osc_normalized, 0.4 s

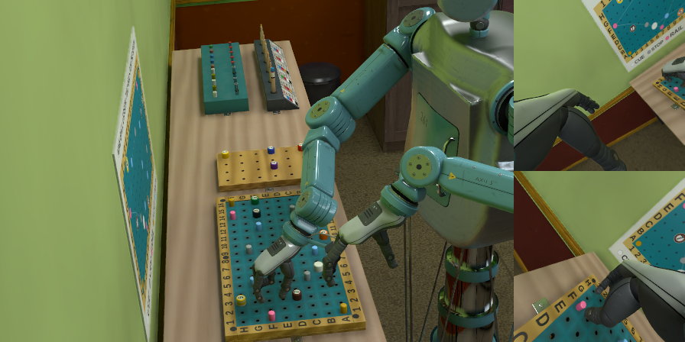R 518 77 86, 6 1 -100, 99 9 6, 19, tips 15 23 124, 15 70 125, 7 44 67. L 416 344 328, 0 0 -100, -100 0 0, 96, tips 15 12 123, 21 -106 124, 4 -106 125. Base. Camera 815 1382 1189, -18 -84 -51, -97 25 -6

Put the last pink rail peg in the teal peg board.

[-0.274, -0.121, 0.406, 0.000, 0.000, 0.000, 0.55, 0.000, 0.006, 0.001, 0.000, -0.006, 0.001, -0.006, -0.001, 0.037, 0.000, 0.000, 0.000, 0.000, 0.000, 0.000, -1.00, 0.000, 0.000, 0.000, 0.000, 0.000, 0.000, 0.000, 0.000, 0.000, 0.000, 0.000, 0.000]
